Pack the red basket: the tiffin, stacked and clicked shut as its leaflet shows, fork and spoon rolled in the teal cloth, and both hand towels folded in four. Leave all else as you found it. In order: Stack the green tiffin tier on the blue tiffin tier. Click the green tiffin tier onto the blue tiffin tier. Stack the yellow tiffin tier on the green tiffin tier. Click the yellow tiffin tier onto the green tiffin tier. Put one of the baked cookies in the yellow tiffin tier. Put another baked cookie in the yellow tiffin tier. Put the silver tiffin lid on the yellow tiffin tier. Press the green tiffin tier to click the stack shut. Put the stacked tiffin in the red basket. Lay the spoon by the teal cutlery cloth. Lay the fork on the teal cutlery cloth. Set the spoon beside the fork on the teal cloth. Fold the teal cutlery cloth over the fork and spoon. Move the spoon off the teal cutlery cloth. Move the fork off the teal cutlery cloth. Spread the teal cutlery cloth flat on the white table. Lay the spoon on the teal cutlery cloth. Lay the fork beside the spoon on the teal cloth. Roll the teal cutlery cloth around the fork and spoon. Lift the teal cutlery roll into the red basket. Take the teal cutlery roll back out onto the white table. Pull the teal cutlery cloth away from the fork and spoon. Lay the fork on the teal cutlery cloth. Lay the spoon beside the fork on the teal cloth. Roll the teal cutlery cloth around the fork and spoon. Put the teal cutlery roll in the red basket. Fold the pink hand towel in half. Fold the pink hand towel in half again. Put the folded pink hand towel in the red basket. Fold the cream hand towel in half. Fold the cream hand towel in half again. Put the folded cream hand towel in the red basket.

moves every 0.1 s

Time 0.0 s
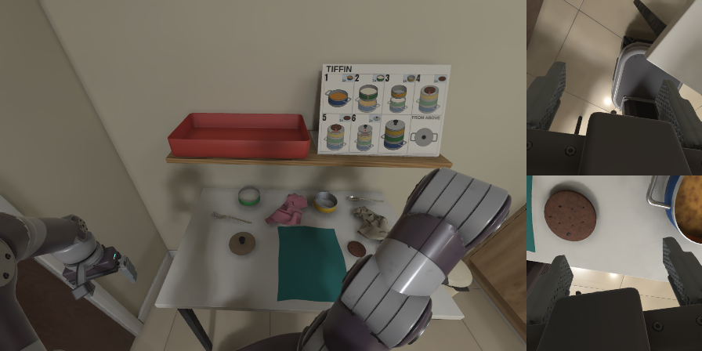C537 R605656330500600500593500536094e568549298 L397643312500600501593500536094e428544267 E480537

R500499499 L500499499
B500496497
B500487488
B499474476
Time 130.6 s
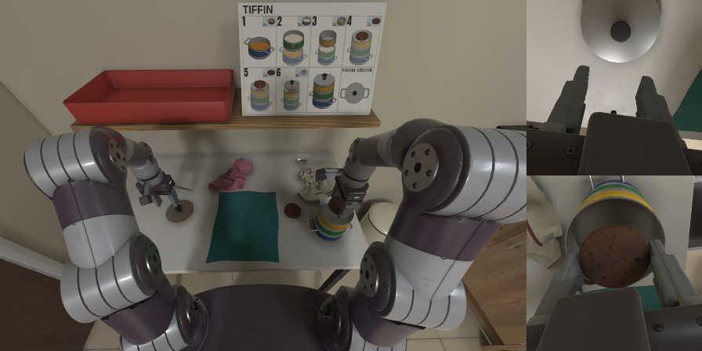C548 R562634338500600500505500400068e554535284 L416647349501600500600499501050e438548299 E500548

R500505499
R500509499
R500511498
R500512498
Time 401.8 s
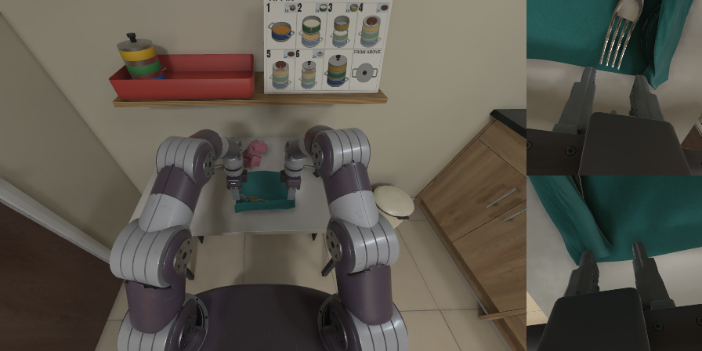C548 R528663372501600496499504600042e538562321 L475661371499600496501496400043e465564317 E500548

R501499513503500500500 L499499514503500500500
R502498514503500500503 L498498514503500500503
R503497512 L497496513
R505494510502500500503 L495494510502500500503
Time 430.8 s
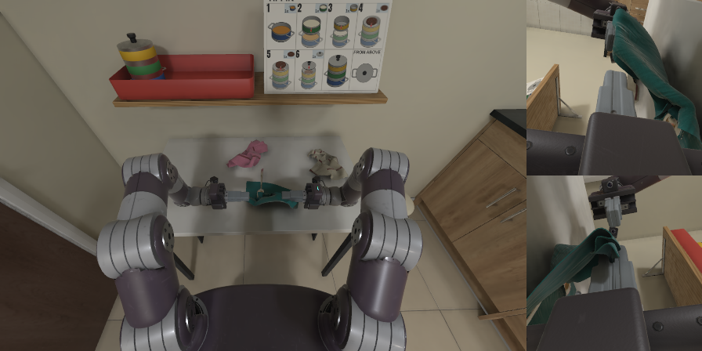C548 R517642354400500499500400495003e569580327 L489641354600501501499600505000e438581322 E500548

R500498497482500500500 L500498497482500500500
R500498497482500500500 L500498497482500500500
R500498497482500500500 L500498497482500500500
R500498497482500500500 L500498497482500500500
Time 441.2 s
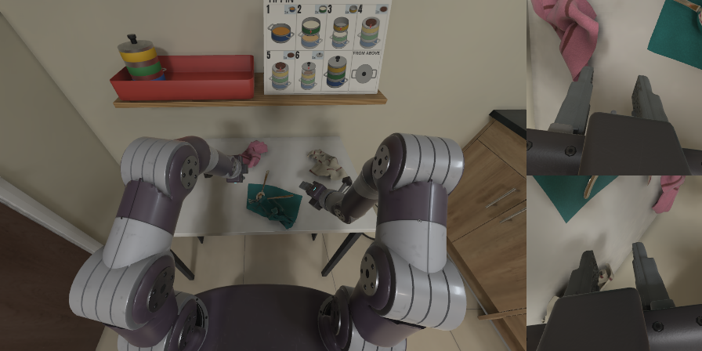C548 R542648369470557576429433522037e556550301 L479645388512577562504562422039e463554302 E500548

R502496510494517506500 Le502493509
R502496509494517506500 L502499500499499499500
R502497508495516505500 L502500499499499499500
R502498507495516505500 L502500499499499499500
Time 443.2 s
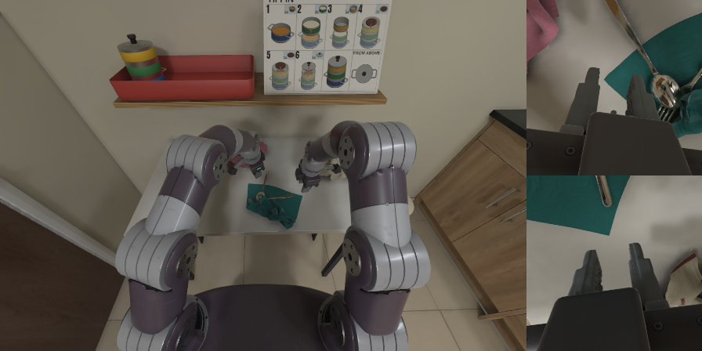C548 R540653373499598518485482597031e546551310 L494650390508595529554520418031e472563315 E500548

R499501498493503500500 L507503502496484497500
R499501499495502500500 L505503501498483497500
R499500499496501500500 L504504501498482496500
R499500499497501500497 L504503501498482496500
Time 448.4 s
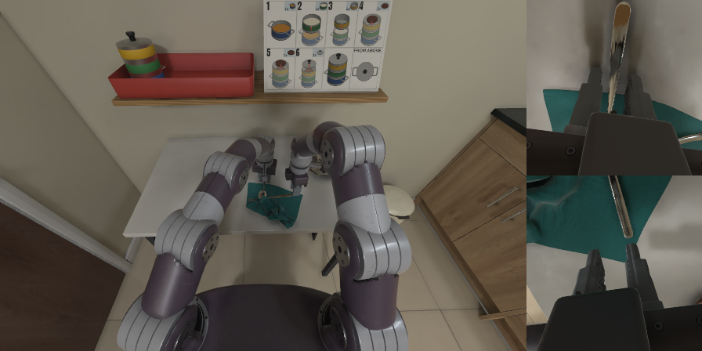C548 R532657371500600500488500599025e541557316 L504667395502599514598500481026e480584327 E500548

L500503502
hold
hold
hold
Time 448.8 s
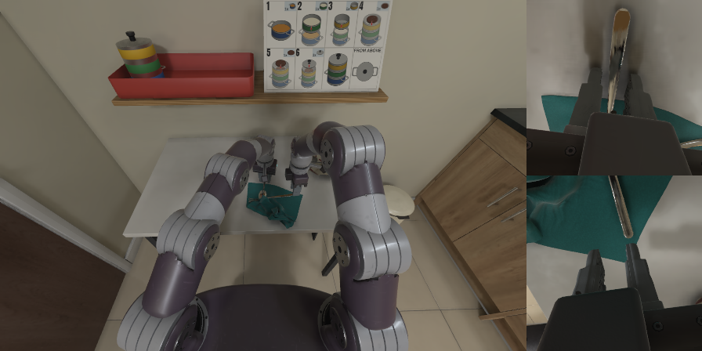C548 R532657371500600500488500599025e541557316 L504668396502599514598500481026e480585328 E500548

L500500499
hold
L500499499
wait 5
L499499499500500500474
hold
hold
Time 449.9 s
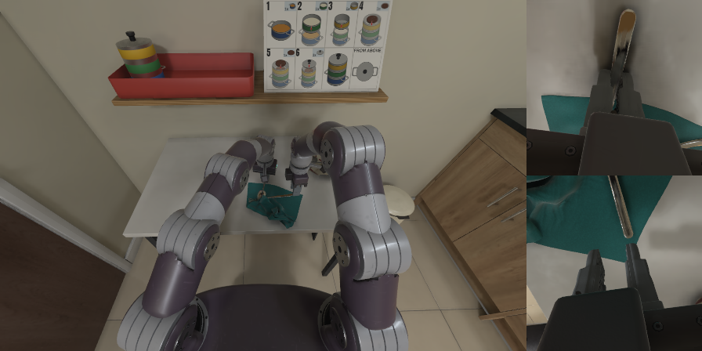C548 R532657371500600500488500599025e541557316 L504668396502599514598500481009e480585328 E500548

hold
hold
hold
L500495499
L499490499
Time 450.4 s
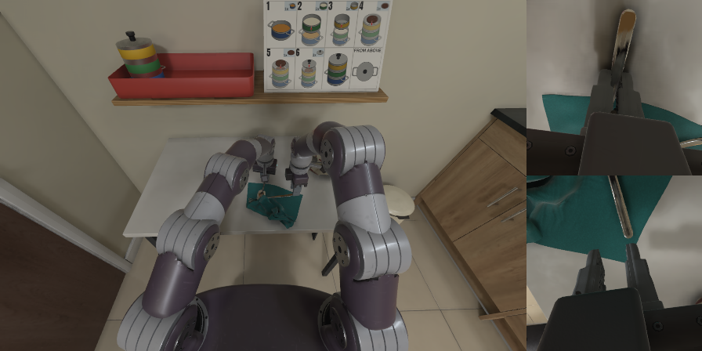C548 R532657371500600500488500599025e541557316 L504667396502599514598500481009e480585328 E500548

L498485499500500499500
L496483497500499499500
L493482496500497500500
L488482494500494500500
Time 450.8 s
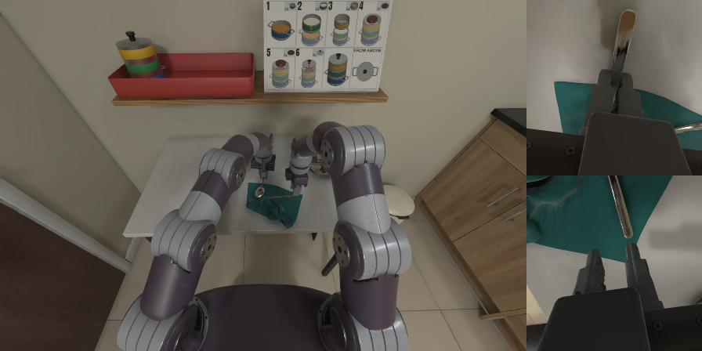C548 R532657371500600500488500599025e541557316 L502660395503599514599500484009e479580326 E500548

L478482491500491500500
L469483489500488500500
L466488487499487500500
L468493488499486500500
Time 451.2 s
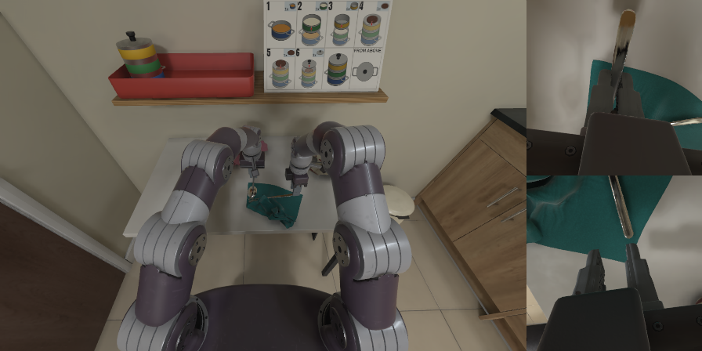C548 R532657371500600500488500599025e541557317 L491655391501599515600499499009e473571322 E500548

R499499499500499500500 L471497489499485501500
R498500500 L473499490499484501500
R497500500500499500500 L475499490500483500500
R497500500 L476500490500483500500
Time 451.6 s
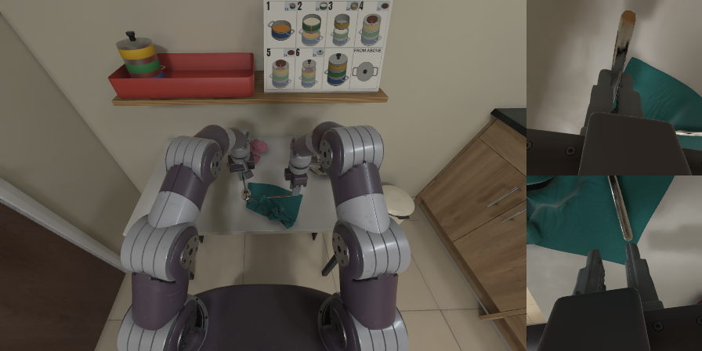C548 R532658371500600500487500599025e540558317 L479655387498599514597499525009e468566319 E500548

R496500499500499500500 L476500491500482501500
R495501500 L477500491500482501500
R495501500501499500500 L478501491500483500500
R495501500501498500500 L478500491500483500500
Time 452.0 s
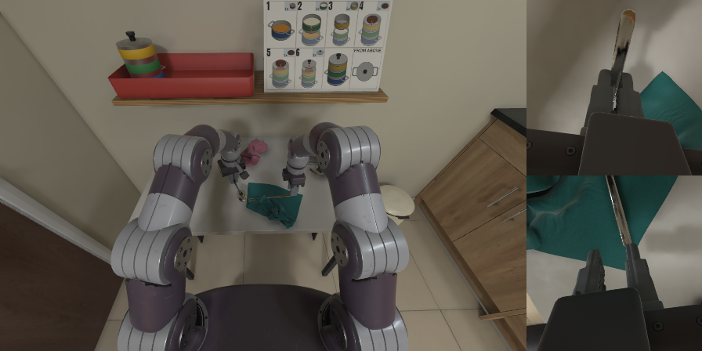C548 R530658371500600500486500599025e540558317 L469655383494599513587499548009e464564317 E500548

R495501499 L478500490499483500500
R495502500 L479500491500483500500
R495502500500499500500 L479501490500483500500
R494502500 L478501490500483501500
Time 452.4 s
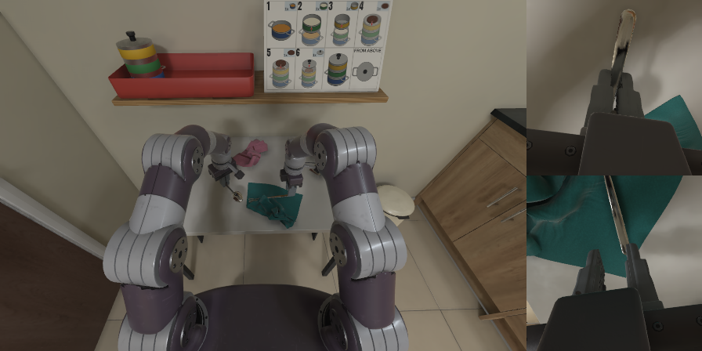C548 R527659371500600500484500599025e538559318 L460656379491599511573499569009e460562316 E500548

R494501500500499500500 L477501489499483501500
R495501500 L477501489500483500500
R495502500500499501500 L476501488500483500500
R494503500 L475502486500483500500
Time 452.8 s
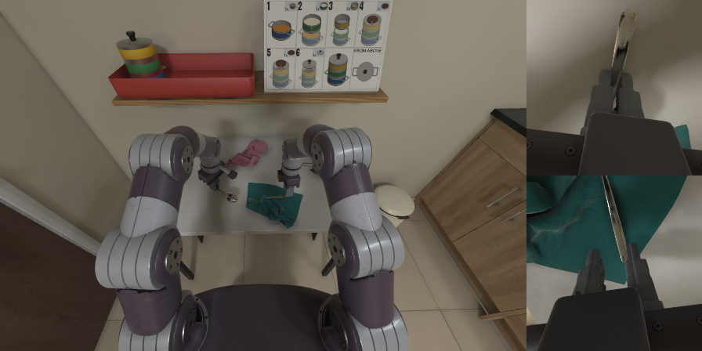C548 R525660372500600500482500598025e537560318 L450657375489599508553499585009e456561314 E500548

R493503500500499500500 L473503485500483500500
R493503500500499500500 L473504485500483500500
R493503500500498500500 L473504485499483501500
R494504500 L475505485499483501500
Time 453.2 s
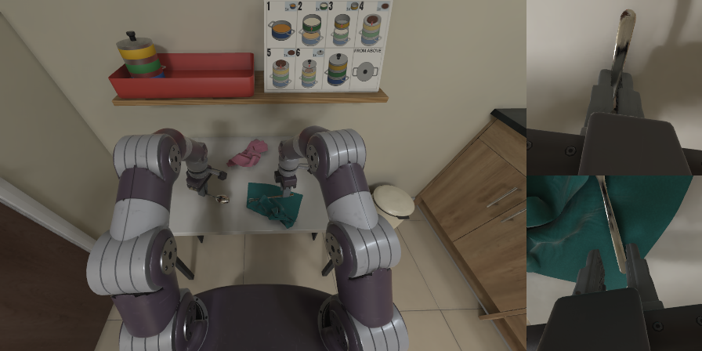C548 R522662372500600500480500598025e536562319 L439659369487599504531500595009e451560313 E500548

R494504500 L477506486500483500500
R495504500500499500500 L480506488500483500500
R497505499 L484506490500484501500
R498506499 L488507493500486501500
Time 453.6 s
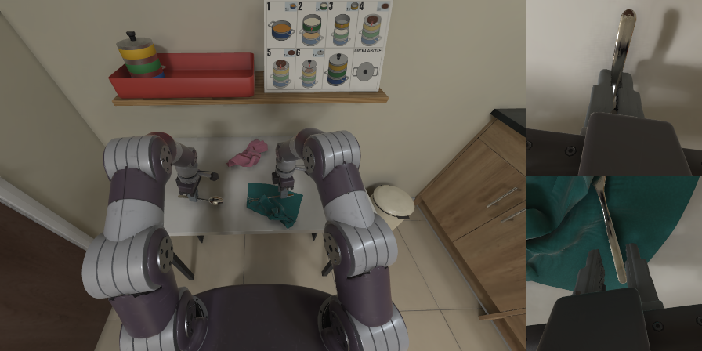C548 R520664372500600500479501598025e534563320 L431662364486599501507500600009e447560312 E500548

R499507499 L491508495500490500500
R499507499 L493510496500494500500
R500506499501499500500 L496509497
R500505499 L498506498500499500500
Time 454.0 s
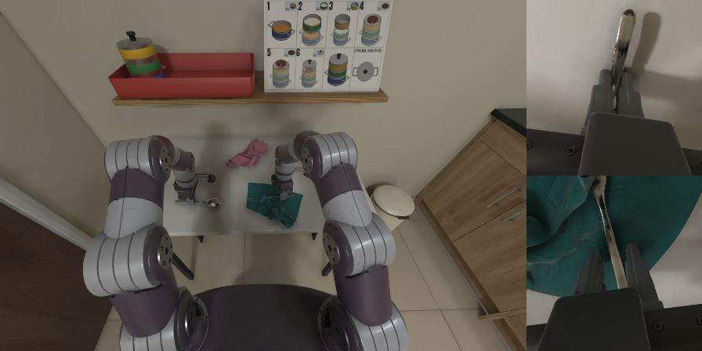C548 R520668372500600500479500598025e534565321 L428666363486599500499500600009e445562313 E500548

hold
hold
L501499499
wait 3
R501499499
L501499499
hold
R501499500
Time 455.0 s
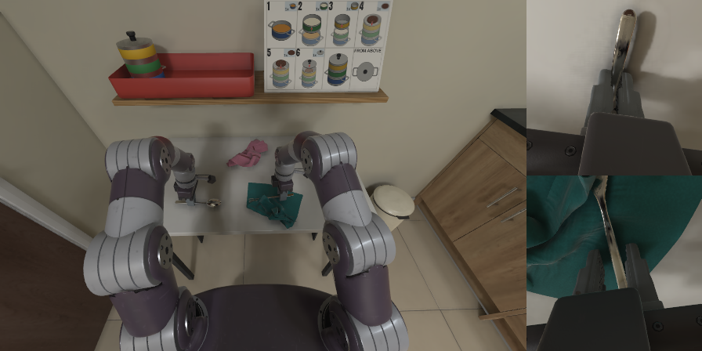C548 R520668372500600500479500598025e534565321 L428667363487599500499500600009e445563314 E500548

hold
hold
R501501499 L501500499
R501503499 L501502499
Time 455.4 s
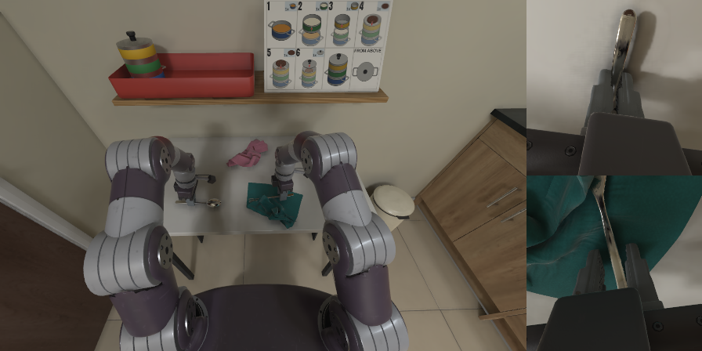C548 R520668372500600500479500598025e534565322 L428667363487599500499500600009e445563314 E500548

hold
R500500499
R500499499500500500475 L500499500501500500520
hold
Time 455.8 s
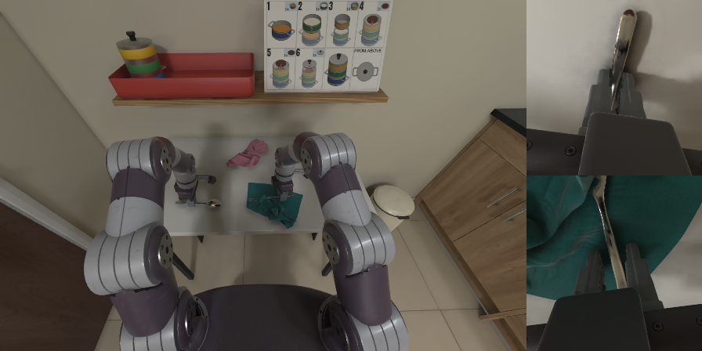C548 R520669372500600500479500598020e534566322 L428668363487599500499500600026e445563314 E500548

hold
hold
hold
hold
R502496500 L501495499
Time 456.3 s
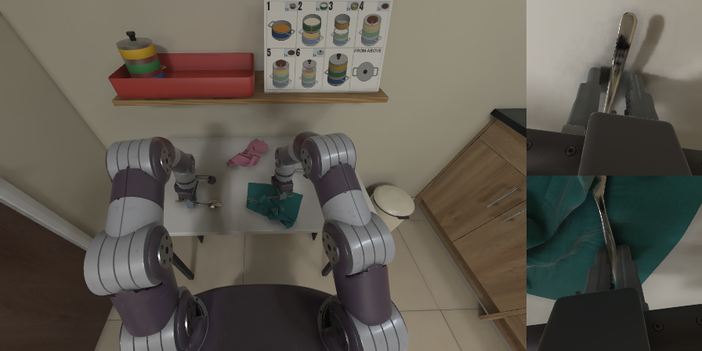C548 R520669372500600500479500598009e534566322 L428668363487599500499500600029e445563314 E500548

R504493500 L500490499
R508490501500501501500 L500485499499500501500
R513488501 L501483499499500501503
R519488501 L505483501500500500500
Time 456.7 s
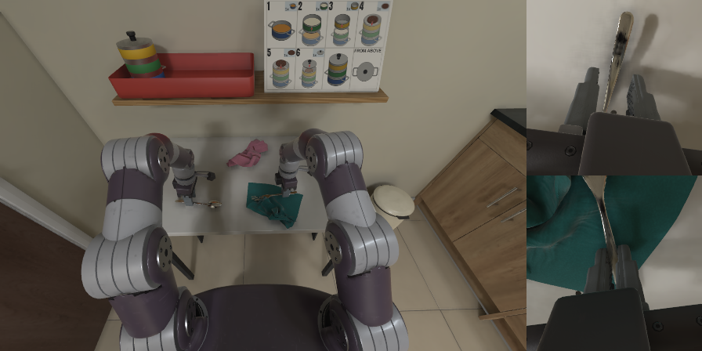C548 R524665373500600500479500598010e536564321 L428662363486599500499500600032e446561312 E500548

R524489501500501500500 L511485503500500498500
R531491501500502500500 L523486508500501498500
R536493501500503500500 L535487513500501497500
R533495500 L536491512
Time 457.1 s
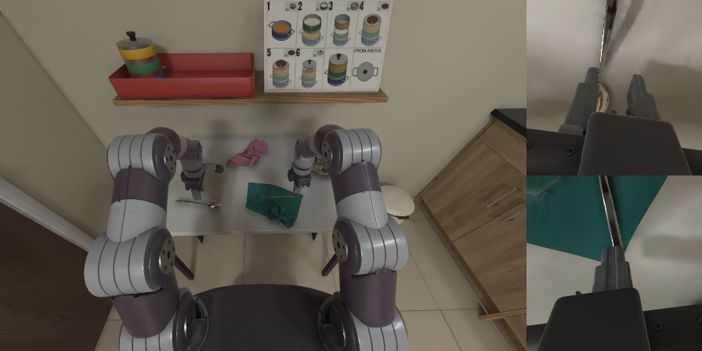C548 R537662374499600500482500598000e543561320 L439657368489599500500500600032e449559312 E500548

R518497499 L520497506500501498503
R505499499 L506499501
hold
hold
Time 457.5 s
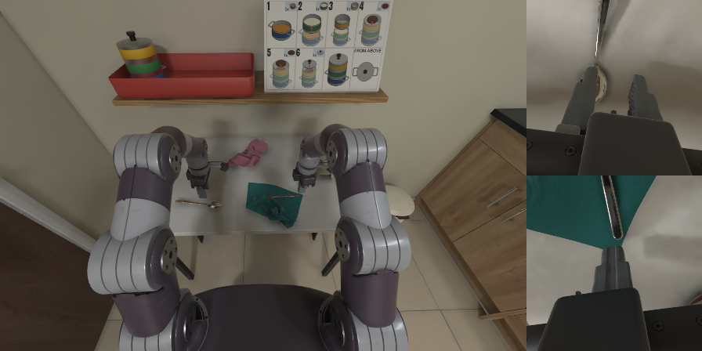C548 R540661374499600500482500598000e545561320 L442656368491600500500500600035e451559313 E500548

R500499499
R500499499500500500527 L502499499
R498499499 L506499501500500499500
R495499500500499500511 L511499502500501498500
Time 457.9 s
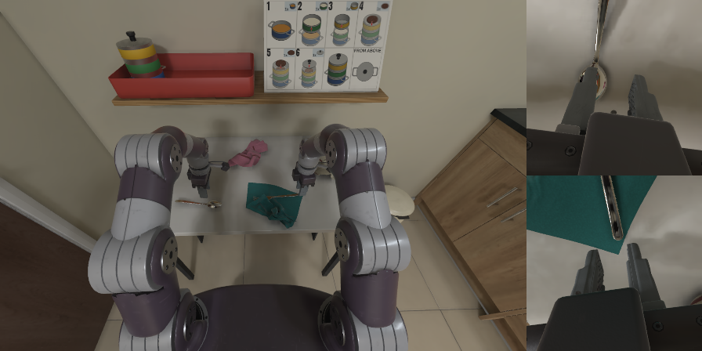C548 R539661374499600500482500598027e545561320 L444656369492600500501500600035e452559313 E500548

R492500500 L518500504500501497500
R491500500500498500500 L523500506500501497500
R490500500 L525500506500501497500
R490500501 L525500506500501496500
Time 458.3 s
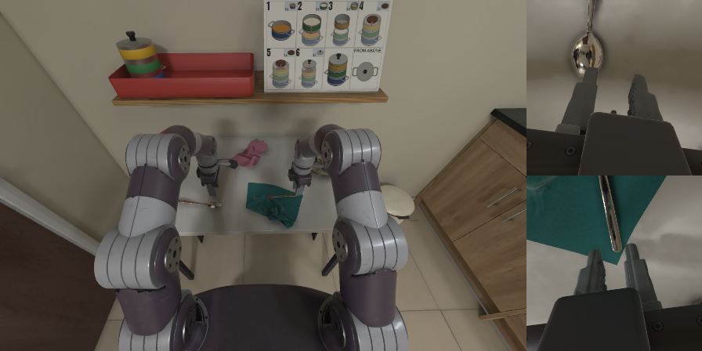C548 R536662374500600500480500598023e543561320 L452657371495600500502500600035e455561314 E500548

R490502500 L525500507501501496500
R491504500500500499503 L523501507501501497500
R493504499 L519501506500501498500
R496503499 L514501503
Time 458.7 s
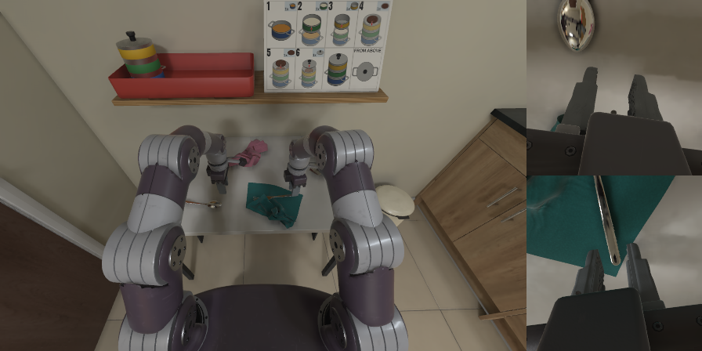C548 R532663375501600500480500598026e540563321 L462657375499600500504500600035e458563316 E500548

R498501499 L507500501
hold
hold
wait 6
L499499499
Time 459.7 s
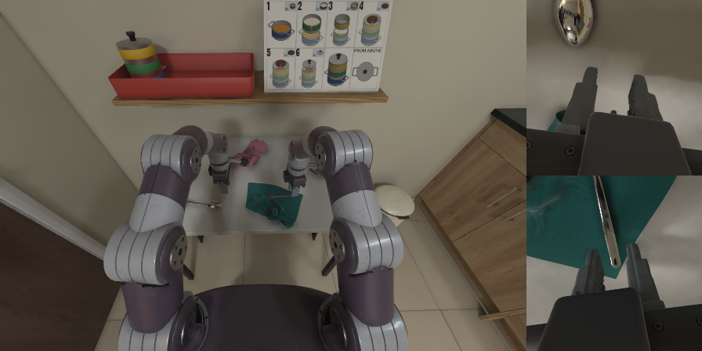C548 R531664375500600500480500598026e540563321 L463657375500600500504500600035e459563317 E500548

hold
hold
R499500499
R493500498
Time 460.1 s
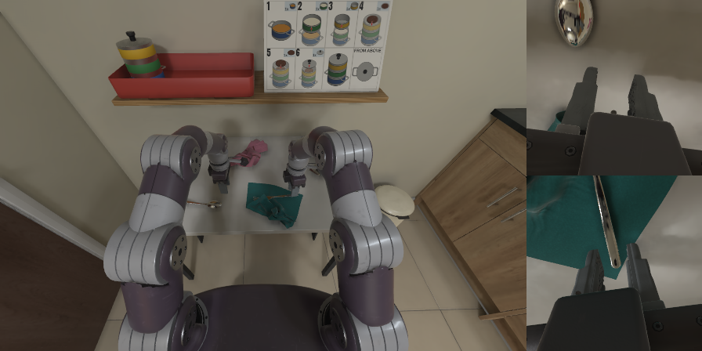C548 R531664375500600500480500598026e540563321 L462657375500600500504500600035e459563317 E500548

R485500497501499501497
R477500495
R474502494
R476504494
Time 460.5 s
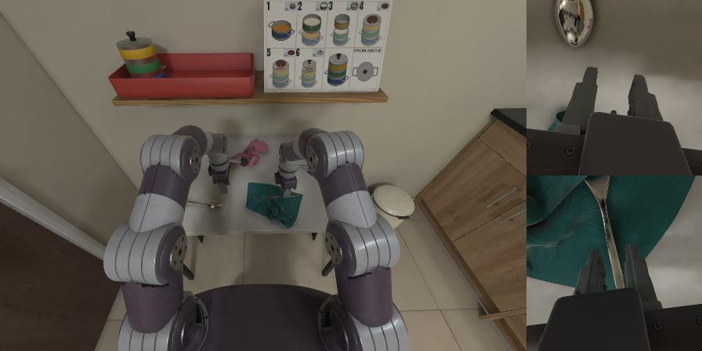C548 R522665373500600500479500598023e536563320 L463657375500600500504500600035e459563317 E500548

R480506495
R487507496
R493508497
R497506499
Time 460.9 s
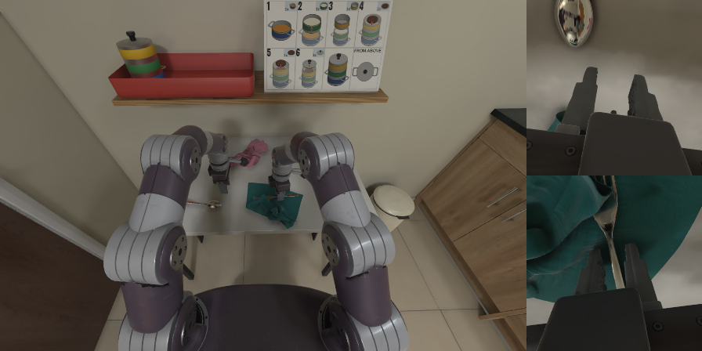C548 R517668371500600500479500598023e532565321 L463657375500600500504500600035e459563317 E500548

R499504499
R500502499
hold
R500499499500500500497
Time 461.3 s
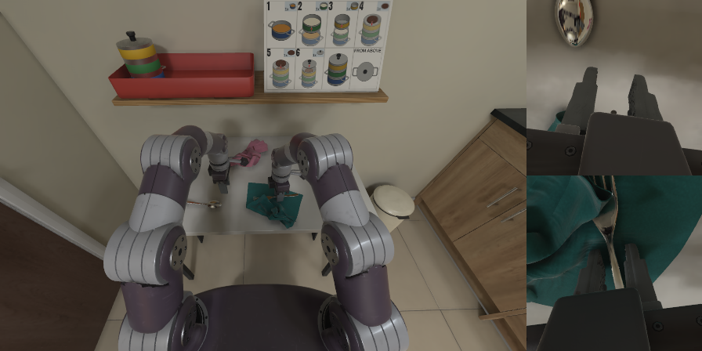C548 R517669371500600500479500598023e532566321 L462657375500600500504500600035e459563317 E500548

R500499499500500500490
R500499500500500500490
R500499500500500500493
R501499499500500500495
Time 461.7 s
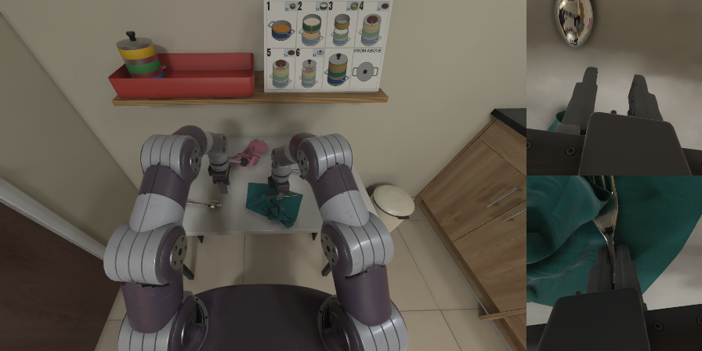C548 R517669371500600500479500598007e532566321 L462657375500600500504500600035e459563317 E500548

hold
hold
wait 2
R501498500 L502499500
R503497502 L504499501
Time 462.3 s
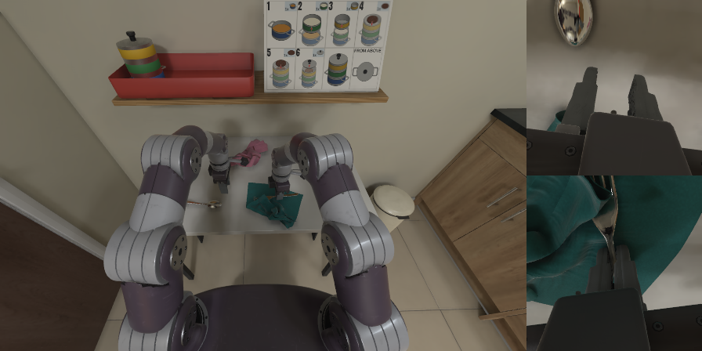C548 R517669372500600500479500598007e532566321 L463657375500600500504500600035e459563317 E500548

R507495503 L507499501
R511494504 L509499502
R515494504 L510499502501501499500
R517495503500501500500 L510499503
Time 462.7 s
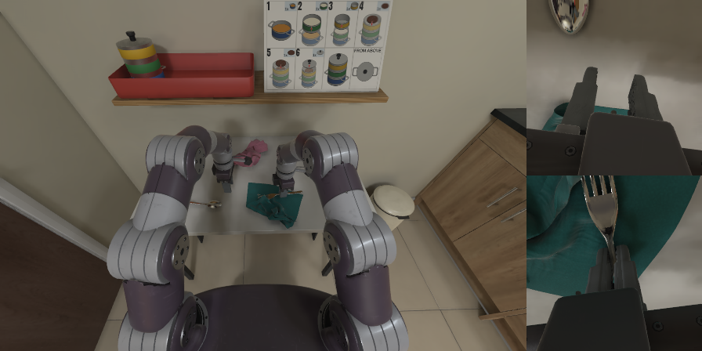C548 R522667374500600500479500598007e534565322 L466657376500600500505500600035e461564318 E500548

R522495503 L510499503
R526495503500501500500 L511499503
R530495502500502500500 L512500503500501500500
R532496502 L512500503
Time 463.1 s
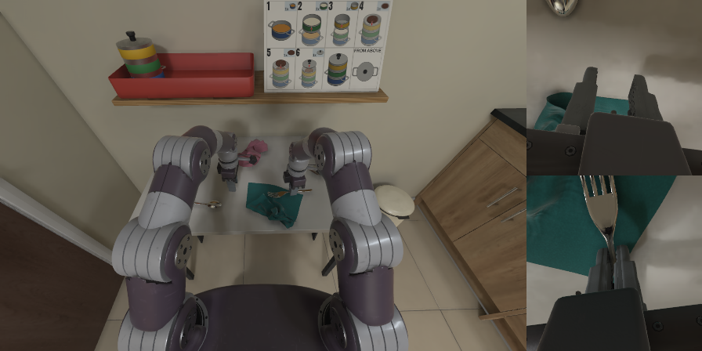C548 R533665375499600500482500598007e540564322 L471658378500600500505500600035e463565319 E500548

R532497501500502499500 L511500502
R533498500500502499500 L511500502
R534498497500503500500 L511501503500501500500
R536499494500504500500 L511501503
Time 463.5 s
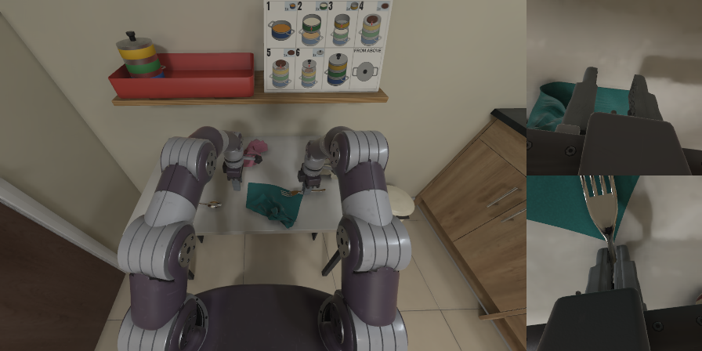C548 R545665375499600500484500599007e548563322 L475658379500600500506500600035e465567320 E500548

R537499492500504500500 L512500502
R537499490500504499500 L512500502
R536499488500504499500 L512501503500501500500
R534499487500504499500 L511502503
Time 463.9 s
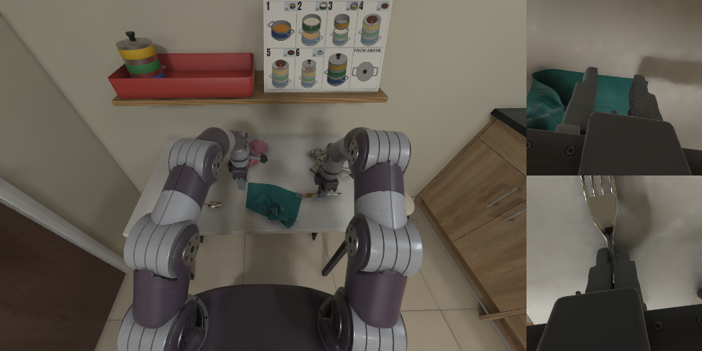C548 R563665371500600500491500600007e556562320 L481659381500600500507500600035e468569321 E500548

R531500486500504500500e510500497 L512502503e507502506
R527501484500504500500e509501497 L512501503e507500506
R524502482500504500500e508501497 L511502503e507502506
R521504481500503500500 L511503503
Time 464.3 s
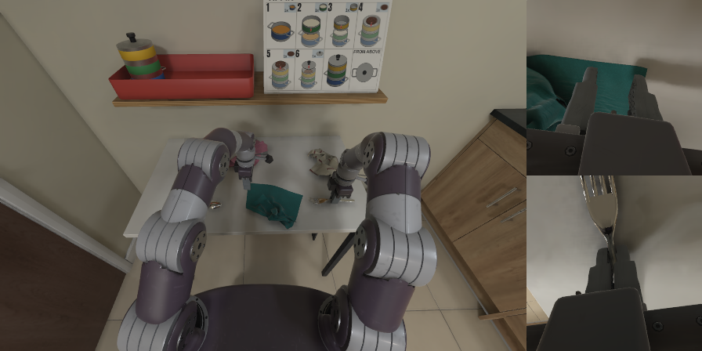C548 R574667365499600500497500600007e562562317 L486661383500600500507500600035e471571324 E500548

R515505486500502500500 L509503502
R508506492 L506502502
R503505496500501499500 L502501501
R501504498500501499521
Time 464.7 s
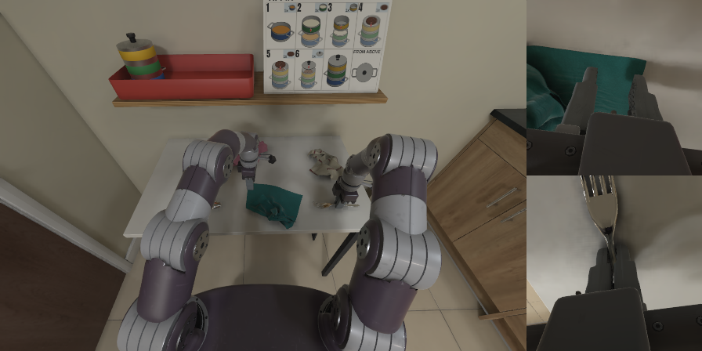C548 R577670362500600500499500600007e565562316 L488662384500600500507500600035e472573325 E500548

L500499499
hold
hold
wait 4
R498499499
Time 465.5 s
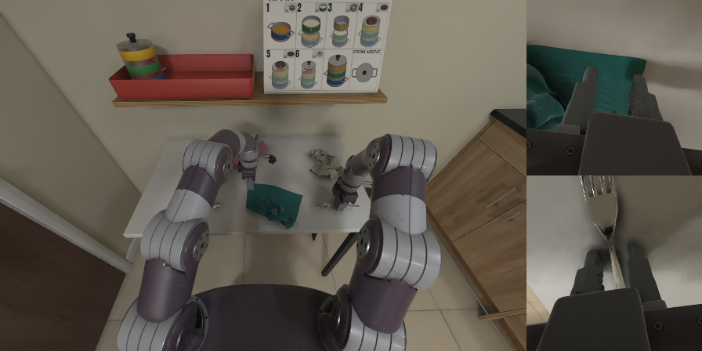C548 R578670362500600500499500600028e565562316 L488662384500600500507500600035e472573325 E500548

hold
hold
hold
R500493499 L499500499
R500487499500500500503 L498500500
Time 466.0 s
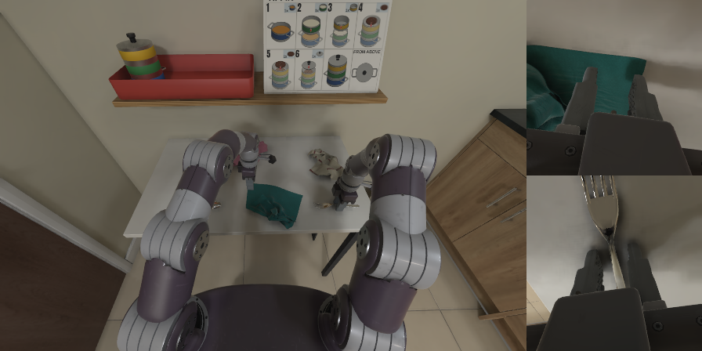C548 R577670362500600500499500600028e565562316 L488662384500600500507500600035e472573325 E500548

R500481499 L497501500501500500500
R498480499 L498501501
R491482501501504500500 L498501500
R481486504500509500500
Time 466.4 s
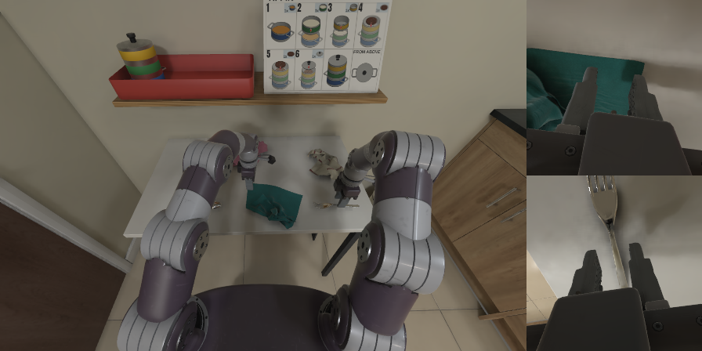C548 R577663362500600500499500600031e563558313 L488663384500600500507500600035e472573325 E500548

R466489507500512500500 L499501499
R454492509500513500503
R450495509500513500500 L499501499
R451499509500512501500 L499501499
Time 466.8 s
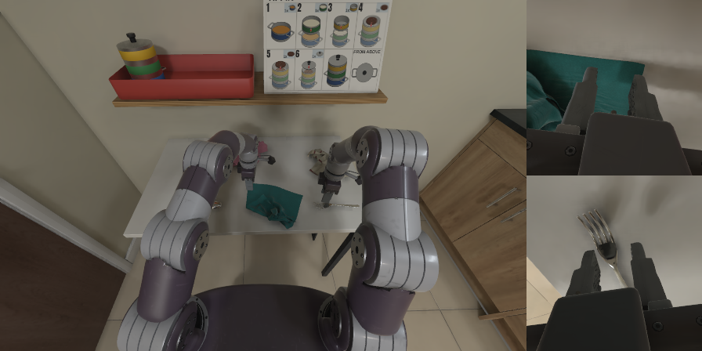C548 R560659366501600500519500598034e555556313 L488663384500600501507499600035e472573325 E500548

R451504510500512501500 L500502499
R451509509500512501500 L500502499
R459511507501512501500 L500503499
R470513504501510501500 L499504499
